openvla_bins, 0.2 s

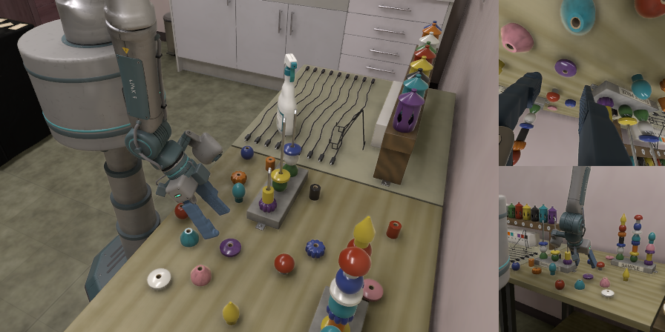R -67 108 896, 57 68 45, 21 -66 72, 64. Base. Camera 731, 0 -78 -62

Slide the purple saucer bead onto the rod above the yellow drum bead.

127 140 128 128 128 128 182 128 128 128
